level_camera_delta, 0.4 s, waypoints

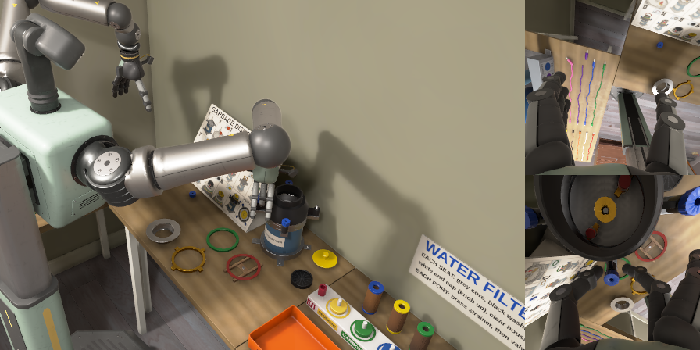R 75 1003 1210, -1 100 1, -9 1 -100, 28, tips 0 -23 145, 23 102 129, 0 22 147, -23 103 129. L -377 851 1514, 0 100 0, 76 0 -65, 126, tips 0 76 145, 23 -74 147, 0 -74 147, -23 -74 147. Base. Camera 1201, 4 60 80, 100 -7 0

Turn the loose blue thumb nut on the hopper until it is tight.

R482500521500500500493t500499500i500500500m500500500r500500500 L500501503500500500500 B500500500
